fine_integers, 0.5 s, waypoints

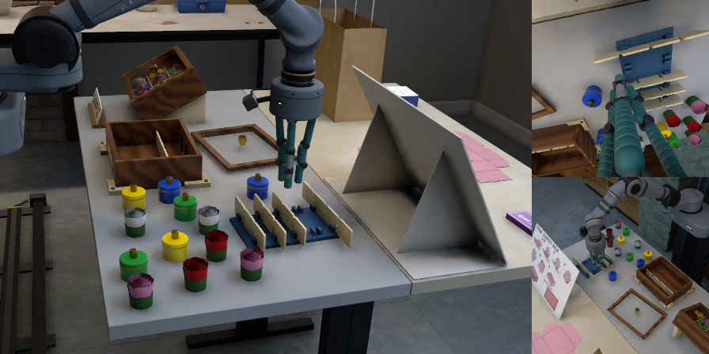R 653 -72 876, -1 0 -100, 55 -84 0, 23. Base. Camera 231 -1197 1435, 28 86 -42, 96 -29 5
65284,-7152,87640,-30098,-8952,121,2289,0,0,0

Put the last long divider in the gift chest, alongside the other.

70467,-13623,86907,-30073,-9069,-9,2289,2,-1,-1
